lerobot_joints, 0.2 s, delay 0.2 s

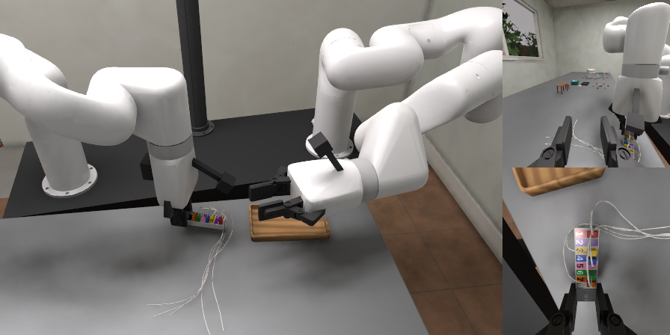R joints 126 -51 -80 144 -58 64 19, 324 -80 843, -1 1 -100, 92 -39 -1, 24. L joints -76 81 86 149 40 16 -130, 438 60 943, 9 -100 0, -100 -9 0, 38. Camera 931 -78 1420, -76 17 -62, 22 98 0
{"right_j1.pos": 125.8, "right_j2.pos": -51.1, "right_j3.pos": -79.9, "right_j4.pos": 144.0, "right_j5.pos": -57.5, "right_j6.pos": 64.1, "right_j7.pos": 18.7, "right_grip.pos": 27, "left_j1.pos": -75.9, "left_j2.pos": 80.7, "left_j3.pos": 85.7, "left_j4.pos": 148.6, "left_j5.pos": 39.8, "left_j6.pos": 16.3, "left_j7.pos": -129.7, "left_grip.pos": 43}

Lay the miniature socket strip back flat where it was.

{"right_j1.pos": 128.6, "right_j2.pos": -51.1, "right_j3.pos": -83.5, "right_j4.pos": 144.0, "right_j5.pos": -59.9, "right_j6.pos": 63.3, "right_j7.pos": 18.0, "right_grip.pos": 0, "left_j1.pos": -75.9, "left_j2.pos": 80.7, "left_j3.pos": 85.7, "left_j4.pos": 148.6, "left_j5.pos": 39.8, "left_j6.pos": 16.3, "left_j7.pos": -129.7, "left_grip.pos": 43}
